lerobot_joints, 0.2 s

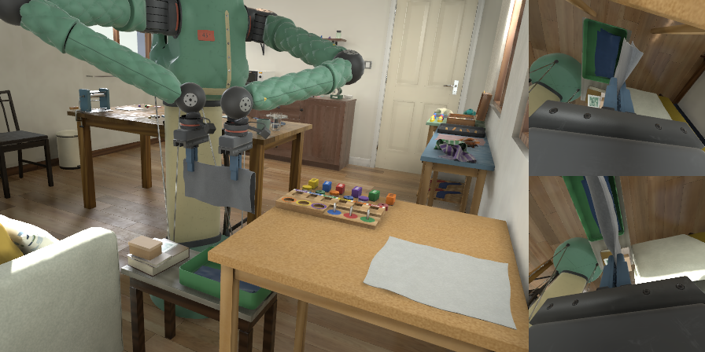R joints 88 54 -120 122 -108 63 37, 589 -245 837, -2 3 -100, 56 -82 -3, 3. L joints 74 12 -98 89 75 -80 -66, 715 -157 837, -2 2 -100, 57 -82 -3, 3. Torso joints 758. Base. Camera 1692 -603 1151, -84 47 -28, 47 88 5
{"right_j1.pos": 88.4, "right_j2.pos": 53.8, "right_j3.pos": -120.2, "right_j4.pos": 121.6, "right_j5.pos": -107.5, "right_j6.pos": 63.0, "right_j7.pos": 37.5, "right_grip.pos": 2, "left_j1.pos": 74.2, "left_j2.pos": 11.6, "left_j3.pos": -97.7, "left_j4.pos": 88.7, "left_j5.pos": 74.8, "left_j6.pos": -80.3, "left_j7.pos": -65.8, "left_grip.pos": 2, "t1.pos": 758.1, "forward.pos": 0.0, "left.pos": 0.0, "turn_left.pos": 0.0}

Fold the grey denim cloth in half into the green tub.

{"right_j1.pos": 85.2, "right_j2.pos": 51.1, "right_j3.pos": -120.8, "right_j4.pos": 121.3, "right_j5.pos": -110.3, "right_j6.pos": 60.6, "right_j7.pos": 41.1, "right_grip.pos": 0, "left_j1.pos": 72.4, "left_j2.pos": 13.7, "left_j3.pos": -99.4, "left_j4.pos": 90.8, "left_j5.pos": 73.3, "left_j6.pos": -79.7, "left_j7.pos": -65.1, "left_grip.pos": 0, "t1.pos": 757.6, "forward.pos": 0.0, "left.pos": 0.0, "turn_left.pos": 0.0}
